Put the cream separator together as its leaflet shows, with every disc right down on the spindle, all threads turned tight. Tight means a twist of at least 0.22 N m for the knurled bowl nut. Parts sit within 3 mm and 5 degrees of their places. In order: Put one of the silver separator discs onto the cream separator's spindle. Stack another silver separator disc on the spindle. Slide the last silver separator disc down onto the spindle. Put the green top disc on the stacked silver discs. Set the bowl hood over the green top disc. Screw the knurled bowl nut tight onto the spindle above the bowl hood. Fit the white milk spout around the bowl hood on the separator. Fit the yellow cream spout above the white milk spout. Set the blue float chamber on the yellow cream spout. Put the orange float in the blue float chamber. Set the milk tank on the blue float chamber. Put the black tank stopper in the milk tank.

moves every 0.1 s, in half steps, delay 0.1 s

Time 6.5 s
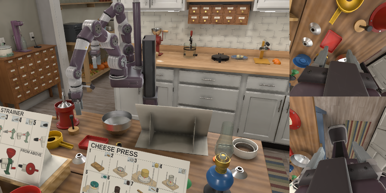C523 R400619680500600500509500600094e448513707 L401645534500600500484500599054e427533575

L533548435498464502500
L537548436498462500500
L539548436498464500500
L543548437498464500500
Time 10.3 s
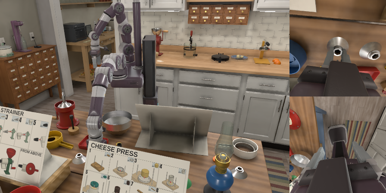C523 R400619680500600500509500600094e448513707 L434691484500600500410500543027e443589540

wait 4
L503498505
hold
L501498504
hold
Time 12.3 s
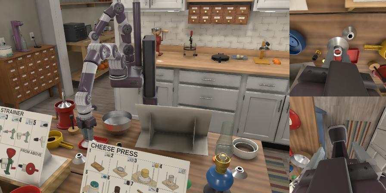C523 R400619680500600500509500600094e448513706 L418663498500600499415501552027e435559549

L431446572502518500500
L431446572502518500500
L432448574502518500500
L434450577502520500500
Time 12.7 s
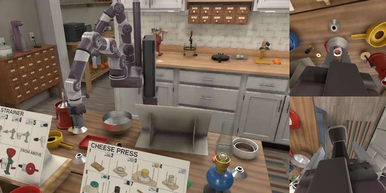C523 R400619680500600500509500600094e448513707 L403651513501600499422501563027e428546560

L434454577502520500500
L434454579502520500500
L435454581502522500500
L437456581502522500500
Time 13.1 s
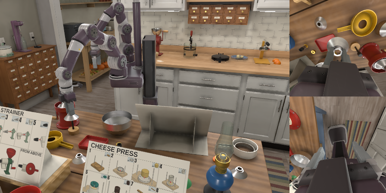C523 R400619680500600500509500600094e448513706 L389641529501600499432501574027e422537573

L439458584502522500500
L438460586502522500500
L440464590502524500500
L443468591502524500500
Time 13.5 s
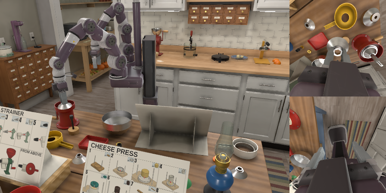C523 R400619680500600500509500600094e448513706 L374631549501600499448502585027e417529588

L447472594502524500500
L448474598502524500500
L453480603502526500500
L459486604502526500500
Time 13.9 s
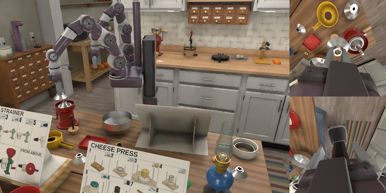C523 R400619680500600500509500600094e448513706 L364626567501600499462502592027e415527596

L469494604502524500500
L479502598502522502500
L489506577502518502500
L498506553502512500500
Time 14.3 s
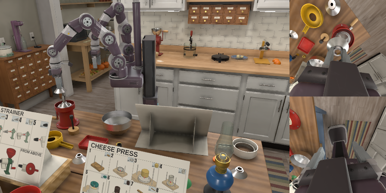C523 R400619680500600500509500600094e448513706 L357626589501600499479501598027e413525607

L503504527
L502502511
hold
hold
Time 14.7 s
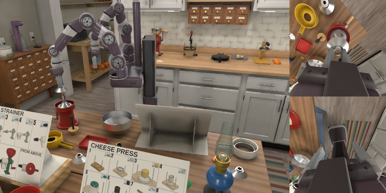C523 R400619680500600500509500600094e448513706 L357627592501600500482501598027e412525608

hold
hold
L506500503
hold
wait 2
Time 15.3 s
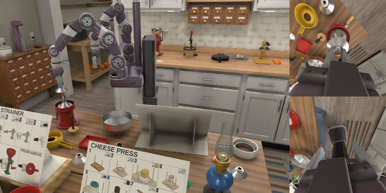C523 R400619680500600500509500600094e448513707 L357627592501600500482501598027e413525609

L505510505
L505520507
L505528505
L506532503
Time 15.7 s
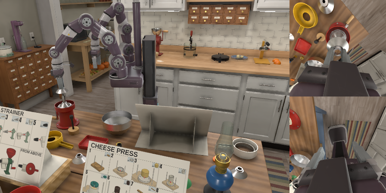C523 R400619680500600500509500600094e448513706 L357629593501600499482501598027e412526608

L504528503
L504520503500500500500
L504510503
hold
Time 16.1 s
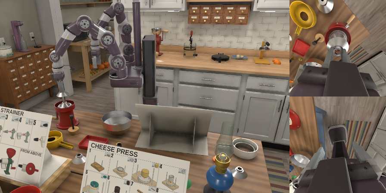C523 R400619680500600500509500600094e448513707 L358635593501600500482501598027e409528608

hold
L504502503
L504508503
L504510503
L503512505
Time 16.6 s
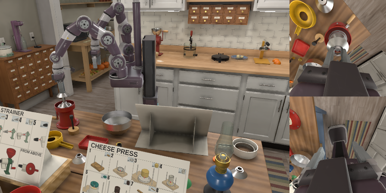C523 R400619680500600500509500600094e448513706 L358636593501600500482500598027e408529607

L503512505
L502510502
L502510500
L504510503
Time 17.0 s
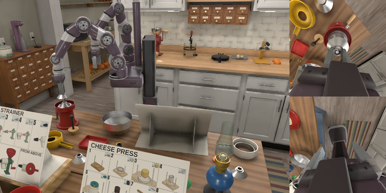C523 R400619680500600500509500600094e448513706 L358639593501600500482500598027e406531607

L504510503
L504510503
L504512503
L504512503
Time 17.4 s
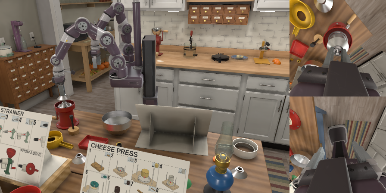C523 R400619680500600500509500600094e448513706 L358641593501600500482500598027e406531607

L504510503
L504510503
L504512503
L502512502
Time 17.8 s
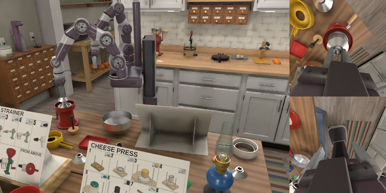C523 R400619680500600500509500600094e448513706 L358644593501600500482501598027e404533606

L504510503
L504510503
L504510503
L502510502
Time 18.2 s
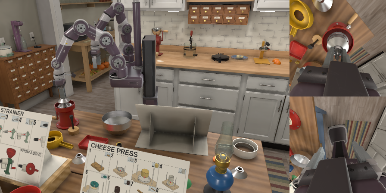C523 R400619680500600500509500600094e448513706 L358646593501600500482501598027e403534606

L502512502
L504512503
L503512505
L503512505
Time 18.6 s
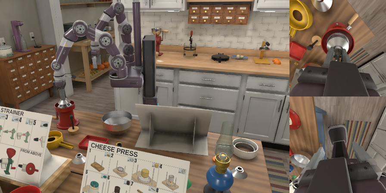C523 R400619680500600500509500600094e448513706 L358649593501600500482501598027e401536606

L504510503
L504510503
L504510503
L504512503
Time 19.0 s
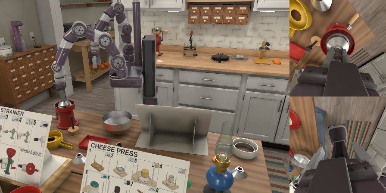C523 R400619680500600500509500600094e448513706 L358651593501600500482501598027e400537605

L504512503
L504510503
L504510503
L504510503
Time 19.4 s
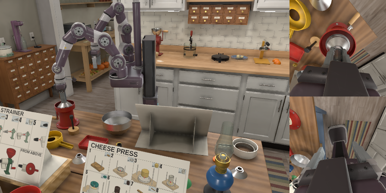C523 R400619680500600500509500600094e448513707 L358654593501600500482501598027e399539605

L502510502
hold
L502502502500500500500
hold
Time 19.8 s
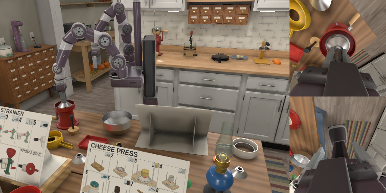C523 R400619680500600500509500600094e448513706 L358654593500600500482500598027e399539605

hold
hold
hold
hold
L504500503
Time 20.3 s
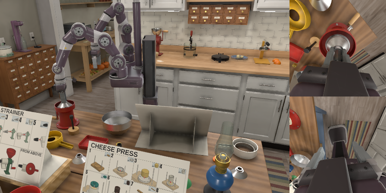C523 R400619680500600500509500600094e448513706 L358654593501600500482500598027e399539605

R504502503
hold
hold
L504500503500500500520
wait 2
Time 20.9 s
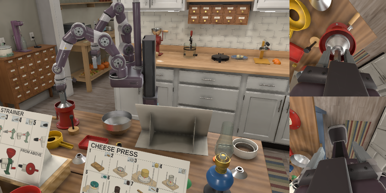C523 R400619680500600500509500600094e448513706 L358654593501600500482500598047e399539605

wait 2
L504484503
L501464504
L501444504
L504426503
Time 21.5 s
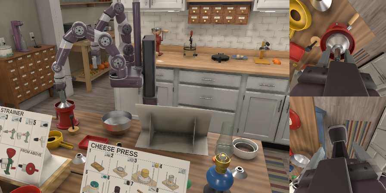C523 R400619680500600500509500600094e448513706 L357649593500600500482500598047e403534606

L506426499
L509434494500498498500
L524450472500488498500
L540464443498478500500
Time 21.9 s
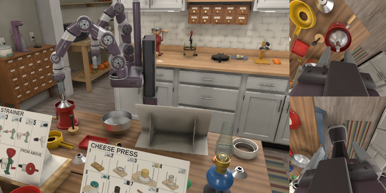C523 R400619680500600500509500600094e448513706 L358635592500600500481500598047e409528607

L549482418498472500500
L549498406500468498500
L544512401500468498500
L538522399498468500500
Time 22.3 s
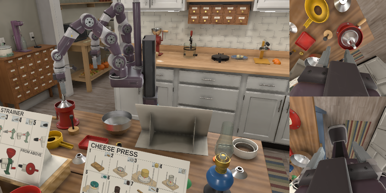C523 R400619680500600500509500600094e448513706 L367630576501600500462500593047e416526601

L536530399498468500500
L536534401498470500500
L538540401498474500500
L539544404496474499500
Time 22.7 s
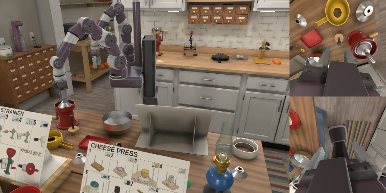C523 R400619680500600500509500600094e448513707 L375637551501600501440500580047e415533585

L541548406496474499500
L540552408498476502500
L544556411498478502500
L547558415498478500500
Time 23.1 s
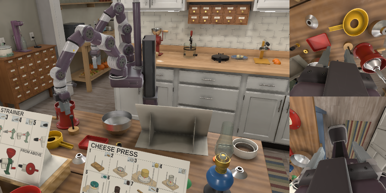C523 R400619680500600500509500600094e448513707 L381646532501600501428500569047e416540574

L548562422496480499500
L551566425496480499500
L555570429498480502500
L555574435498482502500
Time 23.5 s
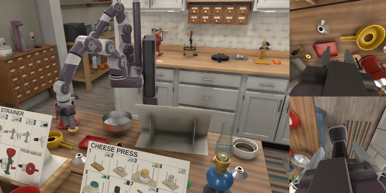C523 R400619680500600500509500600094e448513707 L391659514501600501418501558047e419553560

L556576444498484500500
L554574452498486500500
L543562468496488501500
L530544481496492501500
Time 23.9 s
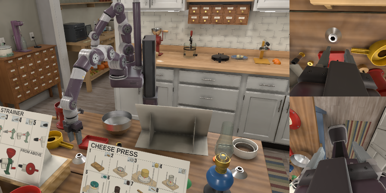C523 R400619680500600500509500600094e448513707 L402674501501600502412500547047e424569550

L520522494498496500500
L510508500498498500500
hold
hold
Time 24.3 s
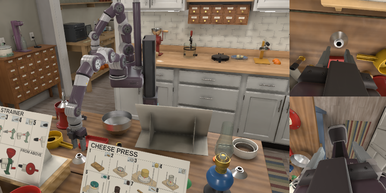C523 R400619680500600500509500600094e448513707 L406680498501600500410501544047e426574547

L500504502500510500500
L498510500500522500500
L498512498500528502500
L498514500500532502500
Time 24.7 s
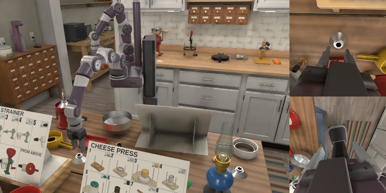C523 R400619680500600500509500600094e448513707 L405682497501600500415501553047e425577547

L498514498500534502500
L498518500500532500500
L500522500500520500500
L501528504
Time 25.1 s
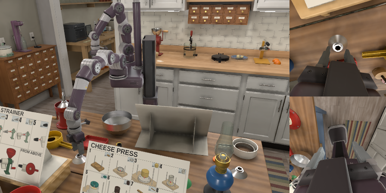C523 R400619680500600500509500600094e448513707 L404685496500600500428500570047e425580546

L503524505498502502500
L503516505
L503508505
hold
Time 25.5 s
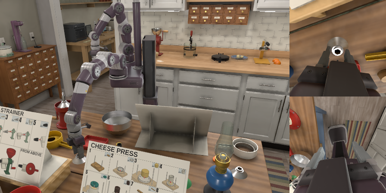C523 R400619680500600500509500600094e448513707 L404691496500600500431500573047e425585546

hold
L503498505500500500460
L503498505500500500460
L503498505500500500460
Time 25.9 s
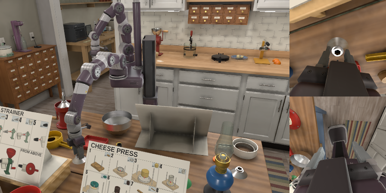C523 R400619680500600500509500600094e448513707 L404691496500600500431500573041e425585546

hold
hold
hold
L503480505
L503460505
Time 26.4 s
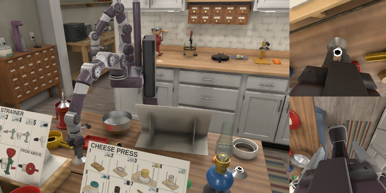C523 R400619680500600500509500600094e448513707 L404690496500600500431500573027e425585546

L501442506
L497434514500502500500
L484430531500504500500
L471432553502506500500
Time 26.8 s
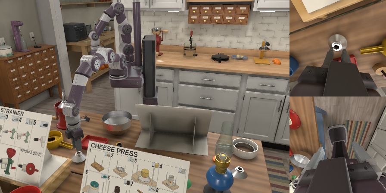C523 R400619680500600500509500600094e448513707 L403678497500600499432501573019e425575548

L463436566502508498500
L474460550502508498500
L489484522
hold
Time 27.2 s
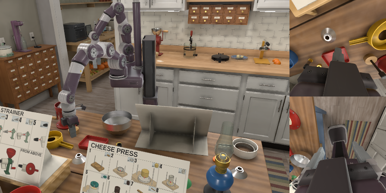C523 R400619680500600500509500600094e448513707 L396667508501600499436501577000e421560555

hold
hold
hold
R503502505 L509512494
